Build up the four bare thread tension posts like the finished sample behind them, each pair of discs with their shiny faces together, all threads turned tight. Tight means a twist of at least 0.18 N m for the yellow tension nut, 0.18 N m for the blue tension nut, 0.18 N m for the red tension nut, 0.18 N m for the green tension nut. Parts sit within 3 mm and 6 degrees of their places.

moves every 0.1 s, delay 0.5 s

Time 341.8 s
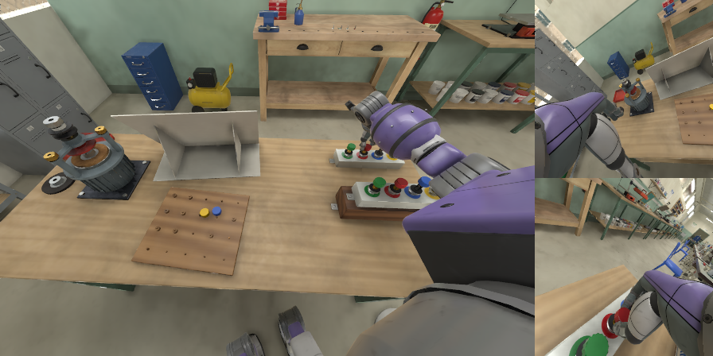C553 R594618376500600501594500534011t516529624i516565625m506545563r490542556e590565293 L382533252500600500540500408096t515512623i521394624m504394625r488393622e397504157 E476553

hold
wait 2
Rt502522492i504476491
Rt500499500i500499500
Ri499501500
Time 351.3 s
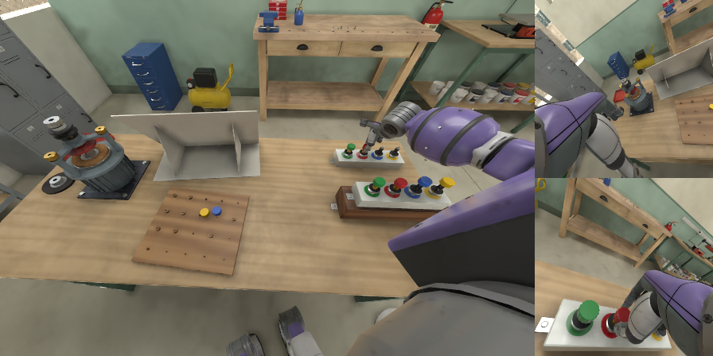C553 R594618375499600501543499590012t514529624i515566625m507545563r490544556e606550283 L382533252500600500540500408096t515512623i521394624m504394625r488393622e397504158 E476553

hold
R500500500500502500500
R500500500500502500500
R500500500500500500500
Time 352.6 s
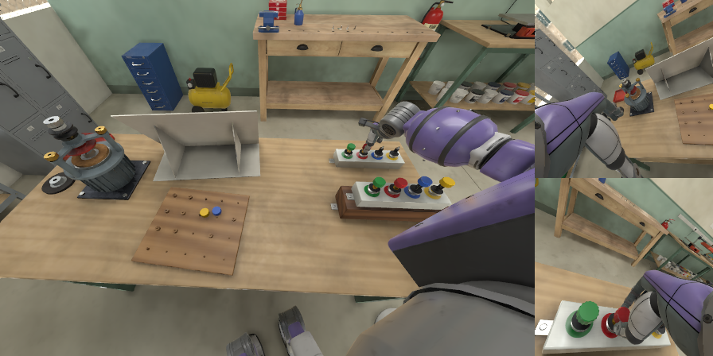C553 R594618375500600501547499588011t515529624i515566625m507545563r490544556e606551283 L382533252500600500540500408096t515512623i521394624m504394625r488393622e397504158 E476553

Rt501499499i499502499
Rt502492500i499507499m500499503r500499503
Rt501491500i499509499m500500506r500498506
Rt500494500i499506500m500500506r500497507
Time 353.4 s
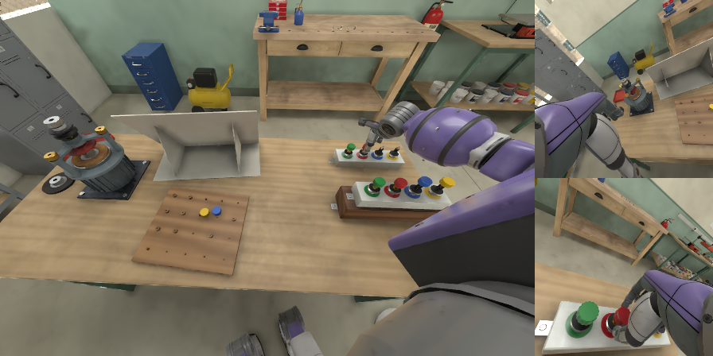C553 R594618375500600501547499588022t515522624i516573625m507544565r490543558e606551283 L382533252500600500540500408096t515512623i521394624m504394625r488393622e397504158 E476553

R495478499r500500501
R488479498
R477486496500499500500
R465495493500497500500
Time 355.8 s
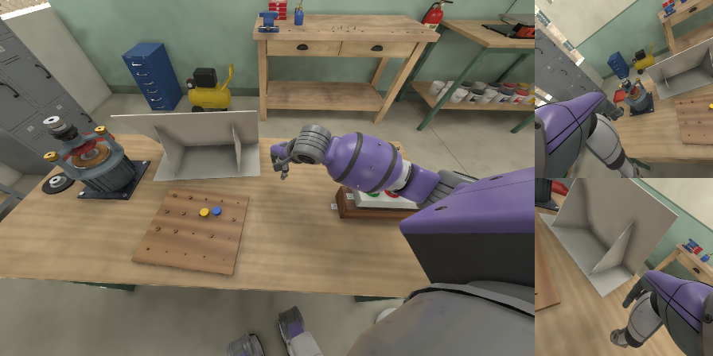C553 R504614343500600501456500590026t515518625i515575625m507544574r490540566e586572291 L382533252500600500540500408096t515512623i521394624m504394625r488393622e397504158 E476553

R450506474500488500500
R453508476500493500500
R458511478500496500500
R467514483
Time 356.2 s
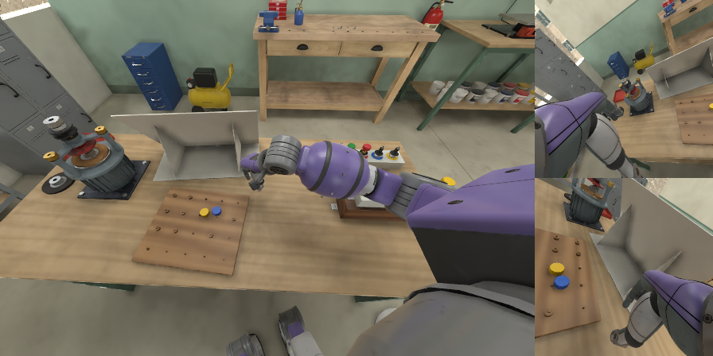C553 R483616332500600500433500574026t515518625i515575625m507544574r490540566e574578295 L382533252500600500540500408096t515512623i521394624m504394625r488393622e397504158 E476553

R481514490
R492512495
R498507498
hold
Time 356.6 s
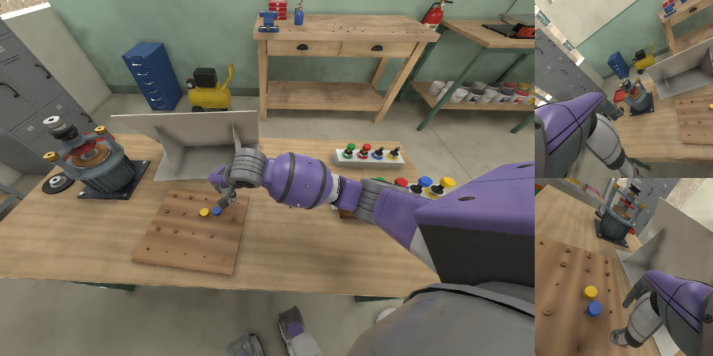C553 R462620321500600500422500562026t515518625i515575625m507544574r490540566e557584296 L382533252500600500540500408096t515512623i521394624m504394625r488393622e397504158 E476553

hold
R500503500
R500507499
R500512498
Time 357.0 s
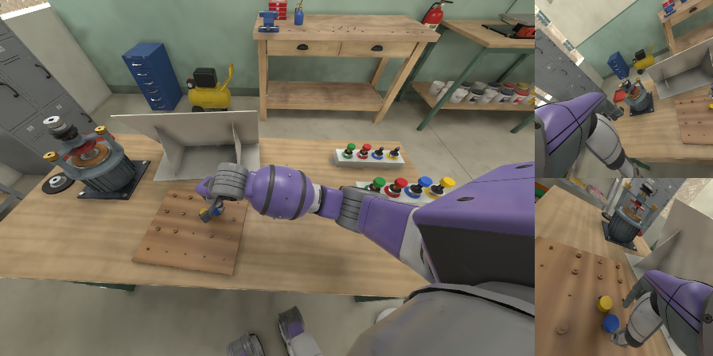C553 R455625318501600500421500562026t515518625i515575625m507544574r490540566e548588294 L382533252500600500540500408096t515512623i521394624m504394625r488393622e397504158 E476553

R501516498
R501514499
R500510500
hold
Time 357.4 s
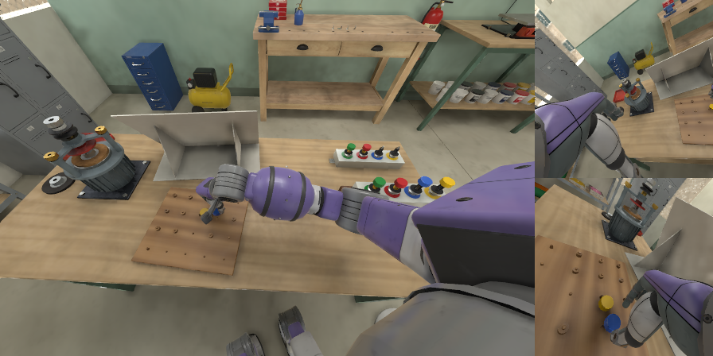C553 R455626317500600500421500562026t515518625i515575625m507544574r490540566e548588293 L382533252500600500540500408096t515512623i521394624m504394625r488393622e397504158 E476553

R500502499
hold
hold
Rt500503500i500498501
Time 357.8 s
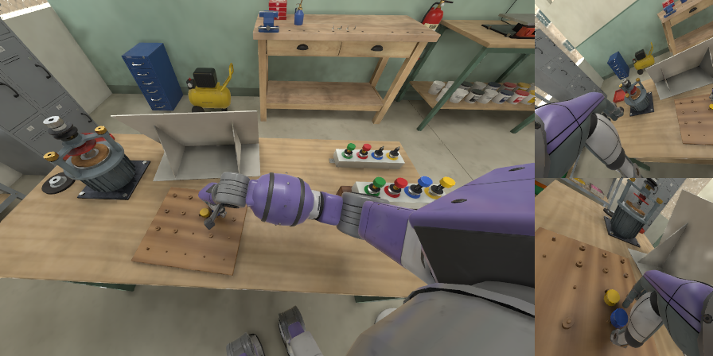C553 R455632317500600500421500562026t515518625i515575625m507544574r490540566e548589291 L382533252500600500540500408096t515512623i521394624m504394625r488393622e397504158 E476553

Rt500506500i500496501
Ri500495500
Rt500505500i500493500
Rt500505500i500493500
Rt500505500i500494500
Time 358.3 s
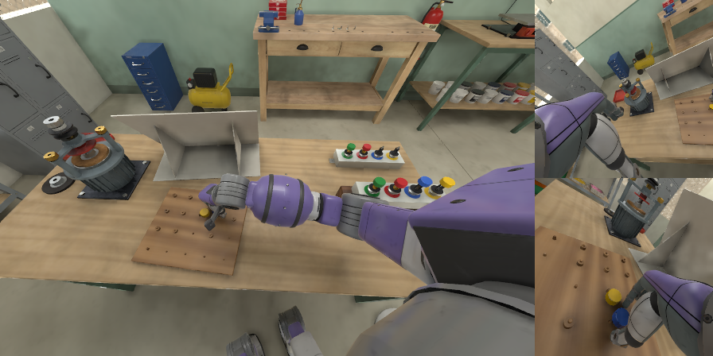C553 R455633317500600500421500562026t515518625i515575625m507544574r490540566e548590291 L382533252500600500540500408096t515512623i521394624m504394625r488393622e397504158 E476553

Rt500501499i500497499
Rt500506498i501492498r500500499
Rt501512497i502487497m500500497r500500497
Rt502516496i503485496
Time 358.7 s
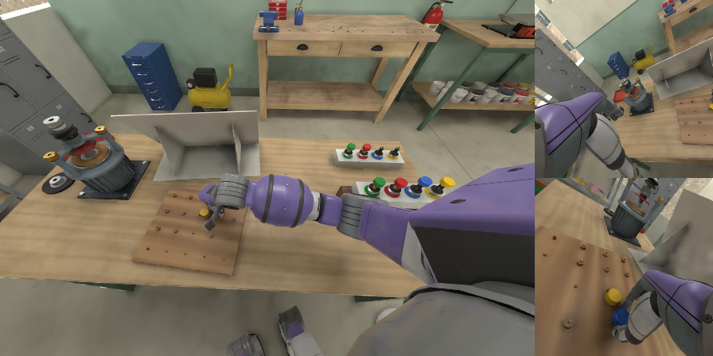C553 R455633317500600500421500562017t515525625i515569626m507544574r490540566e548590291 L382533252500600500540500408096t515512623i521394624m504394625r488393622e397504158 E476553

Ri502486496m500500497r500500497
R500498500t502516496i502485495m500500497r500500497
R500495500m500500497e501496504
R500492500t502515496m500500497r500501497
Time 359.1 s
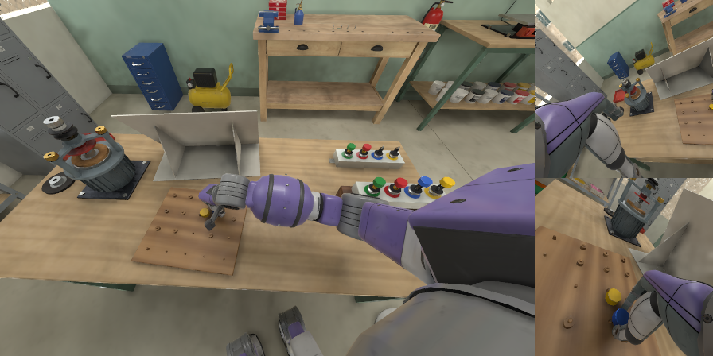C553 R455633317500600500421500562014t515526624i515566626m507544574r490540565e548590291 L382533252500600500540500408096t515512623i521394624m504394625r488393622e397504158 E476553

R500490500
R500488500i502486496m500500497r500501497
R500487500
R500490500m500500497r500501498
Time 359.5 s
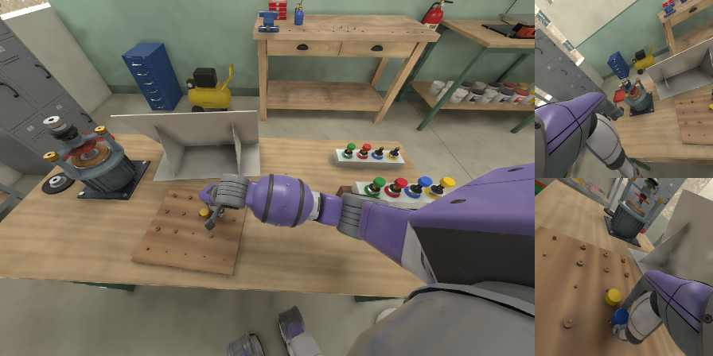C553 R455632317500600500421500562013t515526624i515565625m507544569r490540561e548590291 L382533252500600500540500408096t515512623i521394624m504394625r488393622e397504158 E476553

R500492500
hold
Rm500501499r500501499
hold
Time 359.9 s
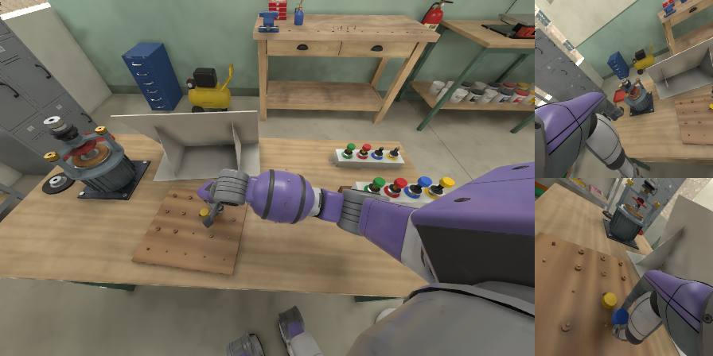C553 R455628317500600500422500562013t515526624i515565625m507544566r490542558e549588293 L382533252500600500540500408096t515512623i521394624m504394625r488393622e397504158 E476553

hold
R503495501
R507490504
R518488510
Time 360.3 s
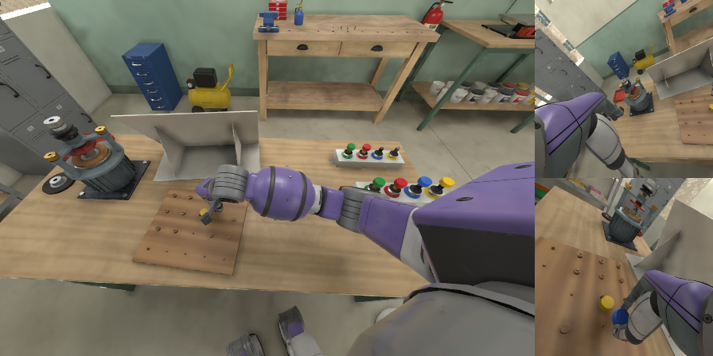C553 R455625317500600500421500562014t515526624i515565625m507545563r490543556e548588293 L382533252500600500540500408096t515512623i521394624m504394625r488393622e397504158 E476553

R529489516499501500500
R539491520499504500500
R544493523500506500500
R546494524500509500500e540486500
R546494524500512500500e537485499
R546494524500514500500e534485496
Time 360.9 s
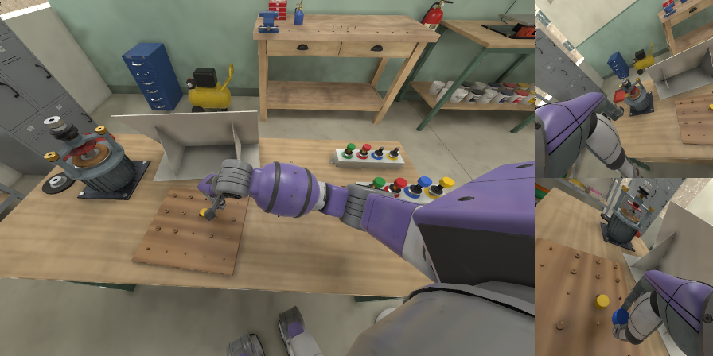C553 R459622319500600500421500562014t515526624i515565625m507545563r490543556e552586295 L382533252500600500540500408096t515512623i521394624m504394625r488393622e397504158 E476553

R546495525500514500500
R545495524500514500500
R545494524500514500500
R547494525500514499500
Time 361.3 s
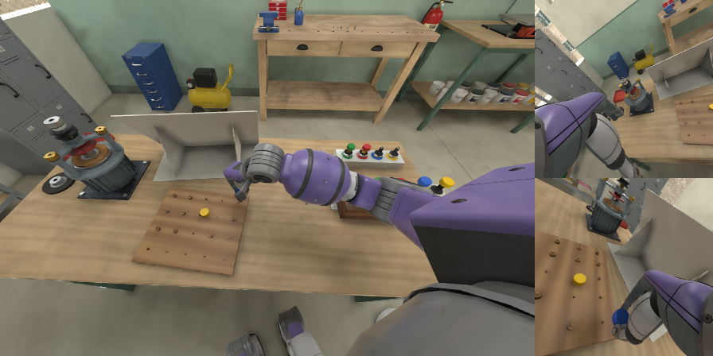C553 R477618328500600500427500568014t515526624i515565625m507545563r490543556e568581295 L382533252500600500540500408096t515512623i521394624m504394625r488393622e397504158 E476553

R547494525500514499500
R546494524500514500500
R546494524500514500500
R547494524500514499500e520477495
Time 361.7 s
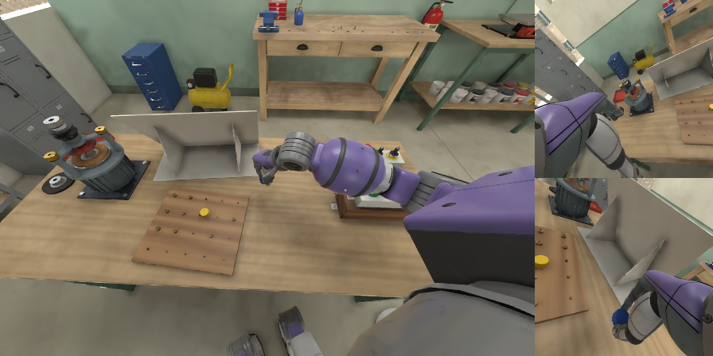C553 R496616338499600500443500582014t515526624i515565625m507545563r490543556e582574293 L382533252500600500540500408096t515512623i521394624m504394625r488393622e397504158 E476553

R547494523500514499500e518476496
R546495521500514500500e516478495
R548496521500515500500e515479494
R549496520500515500500
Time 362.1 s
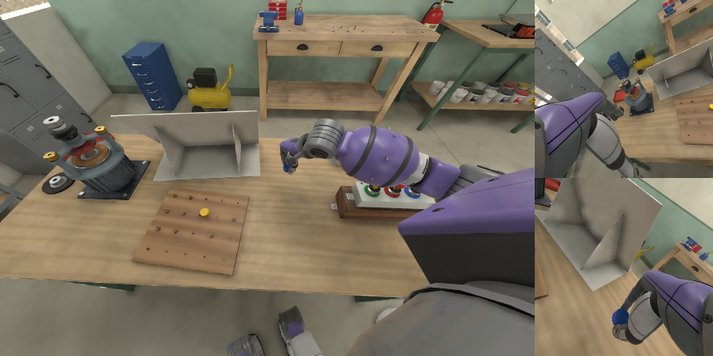C553 R517613348499600500461500592014t515526624i515565625m507545563r490543556e593566289 L382533252500600500540500408096t515512623i521394624m504394625r488393622e397504158 E476553

R550496519500514499500
R550497517500514499500
R550497515501514500500
R550498513501514500500
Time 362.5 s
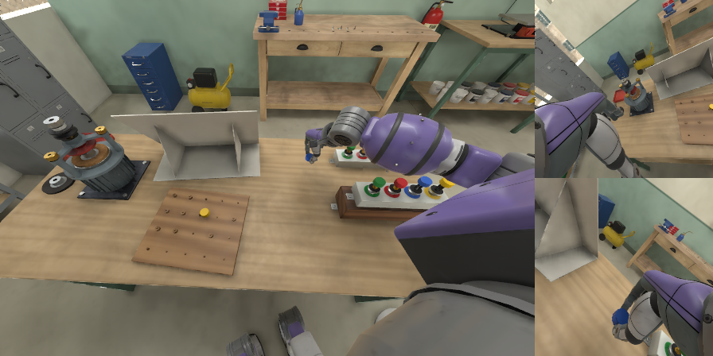C553 R537611358500600500481500598014t515526624i515565625m507545563r490543556e601556287 L382533252500600500540500408096t515512623i521394624m504394625r488393622e397504158 E476553

R551498513500514499500
R551499511500513499500
R551499510500511500500
R553499509500508500500
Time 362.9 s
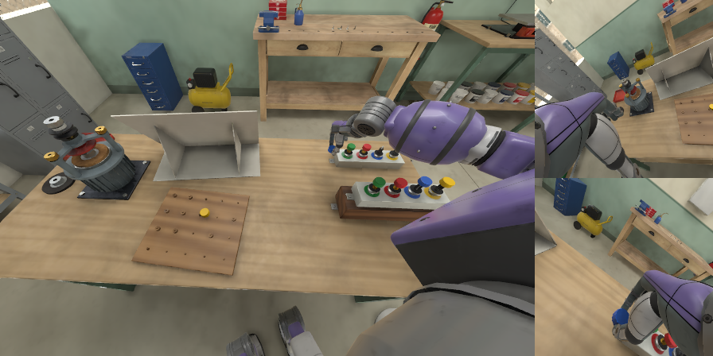C553 R558609366500600499503501600014t515526624i515565625m507545563r490543556e606548285 L382533252500600500540500408096t515512623i521394624m504394625r488393622e397504158 E476553

R551500507500505500500
R547503505
R539505504500501499500
R526508503
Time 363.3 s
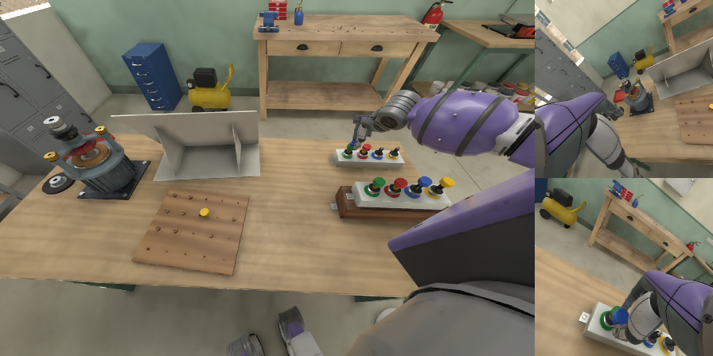C553 R580608371500600500523500597014t515526624i515565625m507545563r490543556e609540283 L382533252500600500540500408096t515512623i521394624m504394625r488393622e397504158 E476553

R512509501
R505507500
hold
hold
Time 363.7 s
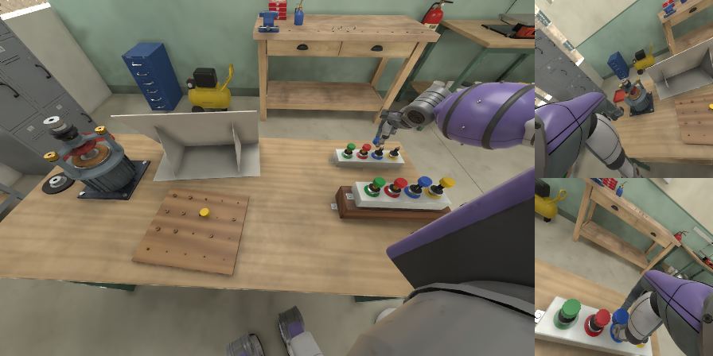C553 R602609374499600500531501595014t515526624i515565625m507545563r490543556e611533282 L382533252500600500540500408096t515512623i521394624m504394625r488393622e397504158 E476553

hold
hold
Re500505499
R499499501e500511497
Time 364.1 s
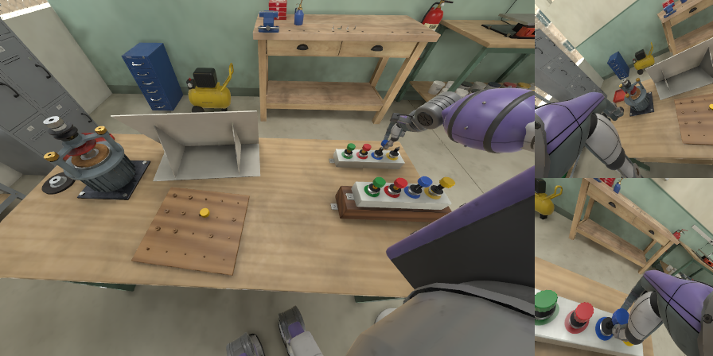C553 R609612375500600499531500595014t515526624i515565625m507545563r490543556e610536282 L382533252500600500540500408096t515512623i521394624m504394625r488393622e397504158 E476553

Re500517495
Re500520492
Re498525492
R501500500e496528491
Re493532493
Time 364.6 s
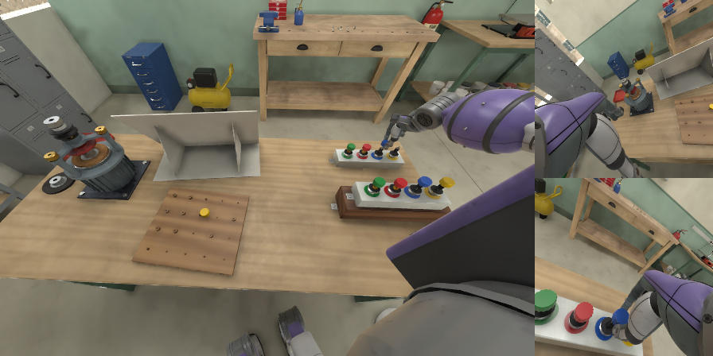C553 R609612375500600500531500595014t515526624i515565625m507545563r490543556e610537282 L382533252500600500540500408096t515512623i521394624m504394625r488393622e397504158 E476553

Re491529495
hold
hold
R500501499500500500500
